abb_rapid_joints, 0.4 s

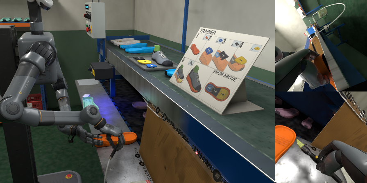R joints -36 46 -15 122 -12 -47 67, 380 -373 76, 10 -4 -99, 92 -37 11, 11, tips 17 33 123, 25 62 124, 6 60 124, -13 57 121. L joints 14 7 -90 62 -102 -50 53, 325 -197 32, 98 -9 -17, 7 99 -11, 83, tips 21 -16 124, 29 -103 124, 6 -127 120, -20 -123 114. Torso joints 657. Base. Camera 121 -1433 751, 31 89 -33, 95 -32 2
T_ROB_R: MoveAbsJ [-35.5,45.6,-14.7,122.3,-11.7,-47.2,66.6], vmax, fine, tool0;
T_ROB_R: g_MoveTo 11.5;
T_ROB_R: Set_thumb [17.0,33.3,123.0];
T_ROB_R: Set_index [24.9,62.3,124.4];
T_ROB_R: Set_middle [5.6,60.3,124.3];
T_ROB_R: Set_ring [-13.5,57.3,120.8];
T_ROB_L: MoveAbsJ [13.5,6.8,-89.7,62.5,-101.8,-49.7,53.0], vmax, fine, tool0;
T_ROB_L: g_MoveTo 83.0;
T_ROB_L: Set_thumb [20.8,-15.7,124.2];
T_ROB_L: Set_index [28.8,-103.4,123.8];
T_ROB_L: Set_middle [5.6,-127.0,119.8];
T_ROB_L: Set_ring [-19.6,-122.8,114.1];
Set_torso [657.2];
Set_base [0.0,0.0,0.0];

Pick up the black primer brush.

T_ROB_R: MoveAbsJ [-39.1,45.7,-12.6,119.5,-26.0,-33.3,63.9], vmax, fine, tool0;
T_ROB_R: g_MoveTo 0.3;
T_ROB_R: Set_thumb [22.1,70.4,104.9];
T_ROB_R: Set_index [22.9,40.7,115.4];
T_ROB_R: Set_middle [5.6,49.0,119.1];
T_ROB_R: Set_ring [-12.5,50.7,118.0];
T_ROB_L: MoveAbsJ [13.6,6.7,-89.7,62.2,-101.9,-49.7,53.2], vmax, fine, tool0;
T_ROB_L: g_MoveTo 68.5;
T_ROB_L: Set_thumb [25.6,-48.6,115.5];
T_ROB_L: Set_index [26.1,-77.1,127.6];
T_ROB_L: Set_middle [5.6,-126.6,119.8];
T_ROB_L: Set_ring [-20.0,-123.0,114.0];
